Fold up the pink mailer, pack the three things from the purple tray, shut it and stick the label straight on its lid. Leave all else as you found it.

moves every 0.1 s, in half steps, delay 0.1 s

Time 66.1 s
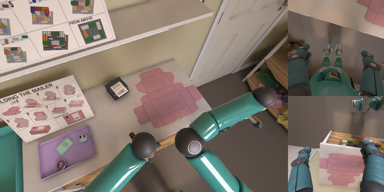C561 R606673311501600500420500441126t500425646i512574647m488574647e541630276 L504671271500600500581500559126t500575645i512426647m488426647e457628214

hold
R500496500 L500496500
R500486500e499502510 L500486500e497500506
R500472498e500498514 L502472498e497494508
R502462500502500500500e503486512 L502460498e501482506
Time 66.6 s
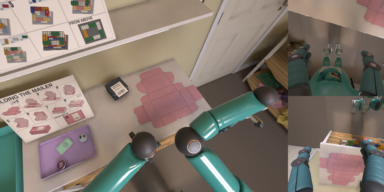C561 R606670311501600500419500441126t500425646i512574647m488574647e541630277 L504669271500600501581500559126t500575645i512426647m488426647e457628215

R502452500e505478509 L500450498502500502500e504472502
R500444498e507470505 L500444500e508466501
R500452498500500502500e506468503 L500452500e508466501
R500454500e506466501 L500454500e506462497
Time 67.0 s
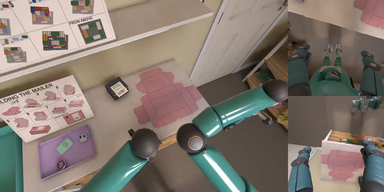C561 R606658311500600500419500441126t500425646i512574647m488574647e542623279 L504656270499600501581500559126t500575645i512426647m488426647e458620216

R502456500e506464499 L500454500e507460495
R500456498502500500500e505464495 L500456498e507460495
R500458498e505464493 L502458498e507458493
R500454498e507462493 L502454498502500500500e509454491
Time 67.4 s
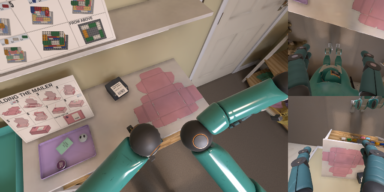C561 R607649311500600501420500441126t500425646i512574647m488574647e543617278 L504647270499600501581500559126t500575645i512426647m488426647e459613215

R502454500e509460491 L502454500e511454489
R502454500e512460487 L500454500e516452488
R500454500e512462485 L500456498e518454486
R498458500e512466483 L500460500e520456484
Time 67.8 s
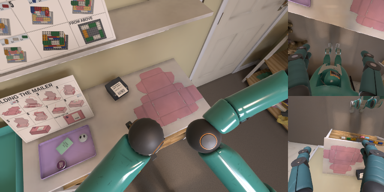C561 R607637311500600501419500441126t500425646i512574647m488574647e546606275 L505635270499600502581500559126t500575645i512426647m488426647e463600211

R498468502e512476483 L498470502e522464485
R498482504498500500500e512486483 L498484504498500500500e522474487
R497498506496500498500e507502491 L497500506496500498500e513492494
R498508504e500512502 L495510505e502508502
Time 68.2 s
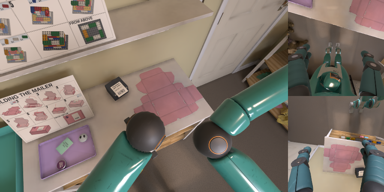C561 R606633311500600500419500441126t500425646i512574647m488574647e548602272 L504631270499600501581500559126t500575645i512426647m488426647e467594209

R498504504 L496506503
hold
hold
R502496496
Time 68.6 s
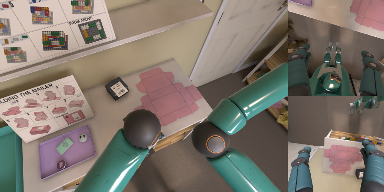C561 R606634312501600499419500441126t500425646i512574647m488574647e548604273 L504632271500600500581500559126t500575645i512426647m488426647e467596209

E510507
E531523
E553539
E561545
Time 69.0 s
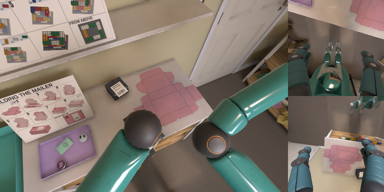C561 R606634312501600499419500441126t500425646i512574647m488574647e548604273 L504632271500600500581500559126t500575645i512426647m488426647e467596209

E547535
hold
hold
hold
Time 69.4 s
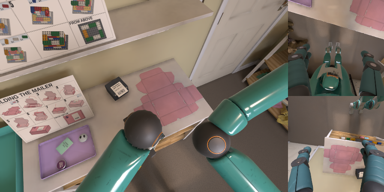C561 R606634311501600499419500441126t500425646i512574647m488574647e548604273 L504632271500600500581500559126t500575645i512426647m488426647e467595209

hold
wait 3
B502497497
B505491491
B508484483
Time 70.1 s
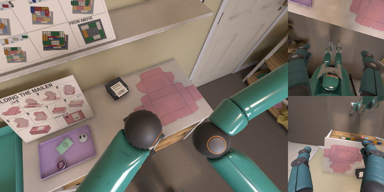C561 R607634311501600500419500441126t500425646i512574647m488574647e549604273 L504632271500600501581500559126t500575645i512426647m488426647e467595210

B512477476
B514471471
B516468468
L502500501 B516468466
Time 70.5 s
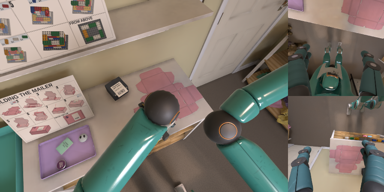C561 R620634318501600500415500447126t500425646i512574647m488574647e560604283 L515632284500600501585500553126t500575645i512426647m488426647e474595226

B516469467
B514471470
B512475475
B510481480
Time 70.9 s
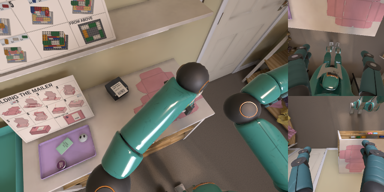C561 R642634325501600499411500455126t500425646i512574647m488574647e578604297 L534632303500600500589500545126t500575645i512426647m488426647e487595248

B506488487
hold
hold
hold
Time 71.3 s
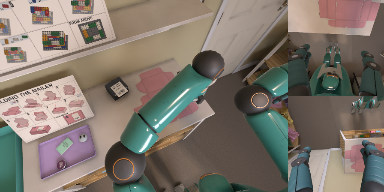C561 R651634328500600499409500459126t500425646i512574647m488574647e586604302 L543632310500600500591500541126t500575645i512426647m488426647e493595257

hold
hold
hold
hold
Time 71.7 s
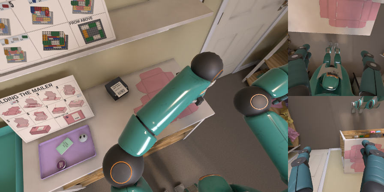C561 R650634327501600499409500459126t500425646i512574647m488574647e586604301 L542632309500600500591500541126t500575645i512426647m488426647e493595257

hold
E508500
E527500
E549500
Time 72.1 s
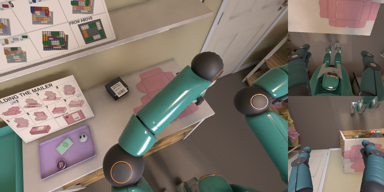C561 R650634327501600499409500459126t500425646i512574647m488574647e586604302 L542632309500600501591500541126t500575645i512426647m488426647e493595257

E557500
E545500
hold
hold
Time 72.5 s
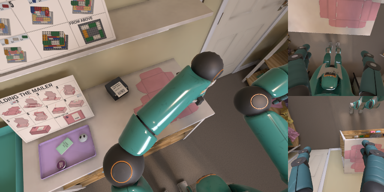C561 R650634327501600499409500459126t500425646i512574647m488574647e586604302 L542632309500600501591500541126t500575645i512426647m488426647e493595257

hold
hold
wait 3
L500502500
L505504498498498495500
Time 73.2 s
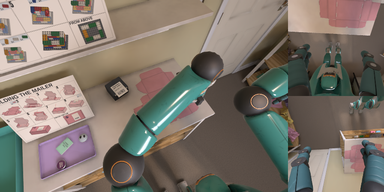C561 R650634327501600499409500459126t500425646i512574647m488574647e586604302 L542632309500600501591500541126t500575645i512426647m488426647e493595257

L511506496498496490500
L514506493497496483500
L519508491495494478500e482512496
L527508488491492472500e479514497
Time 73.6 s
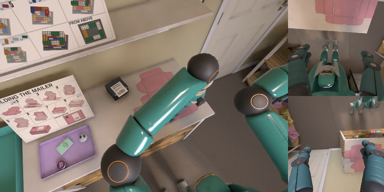C561 R650634327501600499409500459126t500425646i512574647m488574647e586604301 L545634308512599498589490544126t500575645i512426647m488426647e490598257

L533504485489488466500e475522497
L534502483485484460500e467528496
R500498500 L538490480483482455500e465526490
L539486478479480451500e461536489
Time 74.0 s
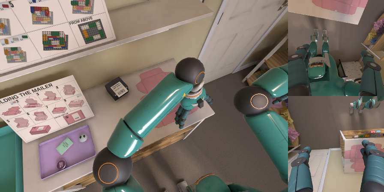C561 R651634327501600499409500459126t500425646i512574647m488574647e586604302 L553634304536593492580473554126t500575645i512426647m488426647e485601256

L539474476474476446500e460538486
L534464478469472444500e457542484
L528450482463470441500e454544481
L520436485456468438500e454546477
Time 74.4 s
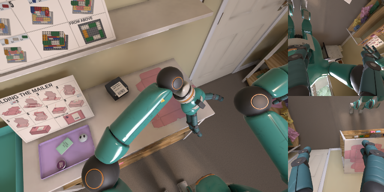C561 R651634327501600499409500459126t500425646i512574647m488574647e586604301 L562626299572568486553460575126t500575645i512426647m488426647e476609253

L510422492453468434500e453548472
L499416502453468434500e456548471
L492418516455468435500e462546472
L488420530463470437500e471540476
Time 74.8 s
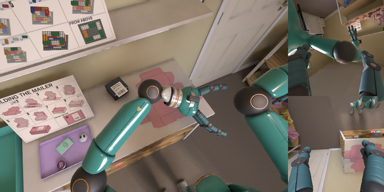C561 R650634327501600499409500459126t500425646i512574647m488574647e586604302 L564608299597521492514474596126t500575645i512426647m488426647e466619247

L487430542473468444500e480534482
L486448555480464451500e485532489
L483460561484462458500e491526491
L476476566484460464500e493524492
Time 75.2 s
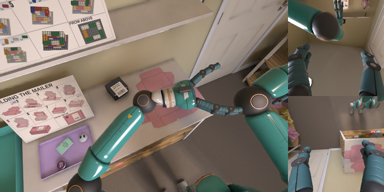C561 R650634327501600499409500459126t500425646i512574647m488574647e586604302 L561593309597481517481494598126t500575645i512426647m488426647e462626243

L471492568480456471500e493524492
L466512570475456478500e493526492
L459528569471456482500e493524492
L457546564466456487500
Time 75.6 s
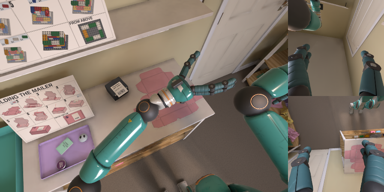C561 R650634327501600499409500459126t500425646i512574647m488574647e586604302 L554592325580469551452517586126t500575645i512426647m488426647e460631241

L456568557463458494500e493522490
L457582546460460501500e493518490
L458598534455464506500e493518490
L458610525452468509500e495518491
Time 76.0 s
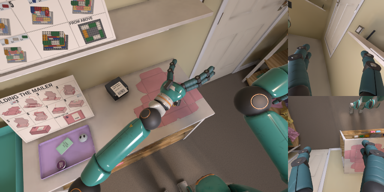C561 R651634327501600499409500459126t500425646i512574647m488574647e586604302 L544609337559486579430539559126t500575645i512426647m488426647e459636239

L454612514450470512500e495514491
L449616505449472514500e495512491
L444618498447474515500e494510493
L439612490447476515500e496508494
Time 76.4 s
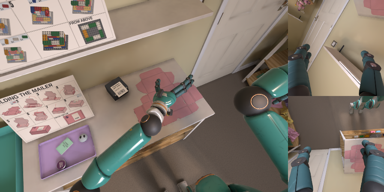C561 R651634327501600499409500459126t500425646i512574647m488574647e586604302 L532635340540523589416548525126t500575645i512426647m488426647e457640237

L437608480448476513500e496506494
L439600470448478512500e498504495
L444594463448482512500e497504497
L449582457451486511500e499502497
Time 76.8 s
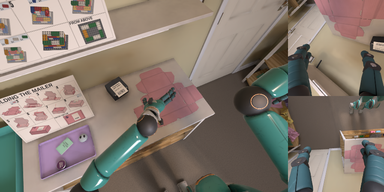C561 R651634327501600499409500459126t500425646i512574647m488574647e586604302 L518660334522560577410543492126t500575645i512426647m488426647e456642235

L455572453454488510500e499504497
L462558449458490509500e499502497
L468550450463494509500e499504497
L473540454466496507500e499502497
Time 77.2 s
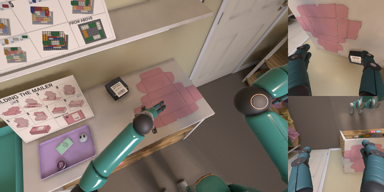C561 R651634327501600499409500459126t500425646i512574647m488574647e586604302 L508676321510585552409529471126t500575645i512426647m488426647e456643234

L478534457472496505500e498502499
L483528461476498504500e498502499
L486520469479498503500e500502500
L490510478485498504500
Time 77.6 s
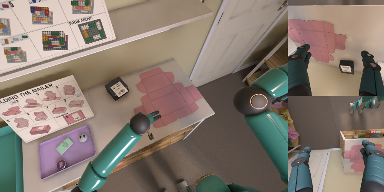C561 R650634327501600499409500459126t500425646i512574647m488574647e586604302 L503682312506593535409520464126t500575645i512426647m488426647e455644233

L494510484490500502500
L497506492
L499500497498500499500
hold
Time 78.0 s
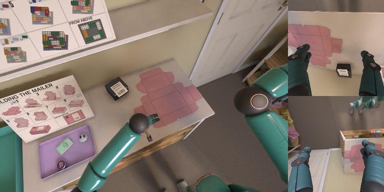C561 R651634327501600499409500459126t500425646i512574647m488574647e586604302 L503684310505595531409517463126t500575645i512426647m488426647e455644233

hold
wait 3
R505502498499498497500
R510504498498496495500
R513508495497494492500
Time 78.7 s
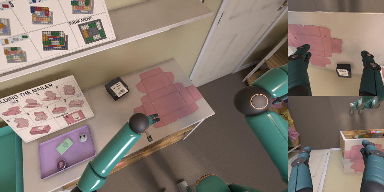C561 R651634327502600499409501458126t500425646i512574647m488574647e586604302 L503684310506595531409517463126t500575645i512426647m488426647e455643233

R516510494495492491500e498522508
R519510491494490489500e501530512
R525510489493488486500e500532509
R528510487490486482500e500532509
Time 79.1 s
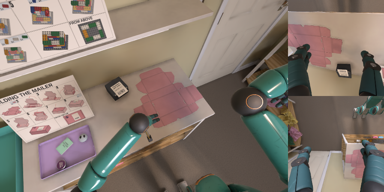C561 R655636326508600496412506453126t500425646i512574647m488574647e586608303 L503684310506595531409517463126t500575645i512426647m488426647e455644233

R531512486489484482500e499538511
R533512485487482481500e501544512
R535508481483482479500e504544511
R539510478480480477500e502550510
